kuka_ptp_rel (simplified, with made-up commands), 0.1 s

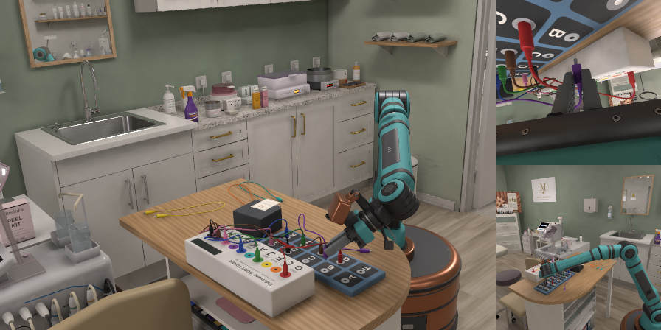R joints -33 24 84 -57 70 98, 879 314 84, 57 -57 -60, 71 71 0, 12. Base. Camera 1858 1048 740, -65 -69 -32, -71 70 -6

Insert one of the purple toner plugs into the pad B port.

PTP_REL {A1 -0.04, A2 0.20, A3 0.43, A4 -0.38, A5 -0.20, A6 0.64}
GRIP(0.0)
